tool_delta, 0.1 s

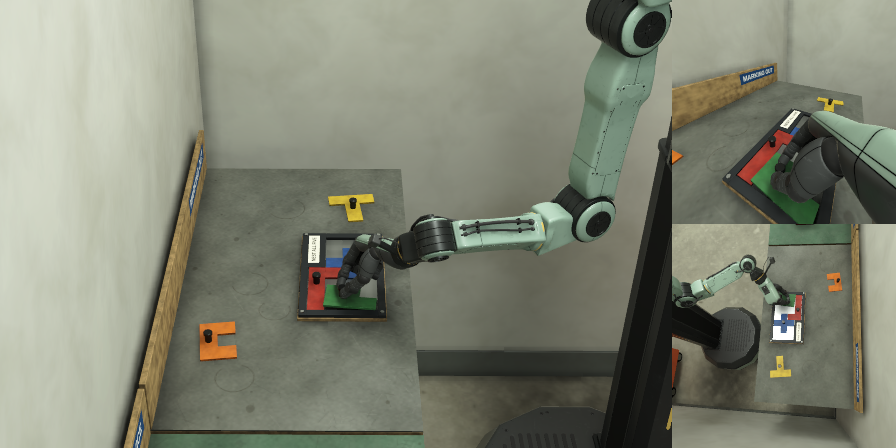R 18 1296 1659, -54 83 -12, -21 0 98, 4, tips 21 40 148, 21 73 149, 8 54 75, -13 51 67. Camera 1344, 0 57 82, 100 0 0

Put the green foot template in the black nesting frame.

R497500504500500500496t500508498i501493498m500499501r500499501
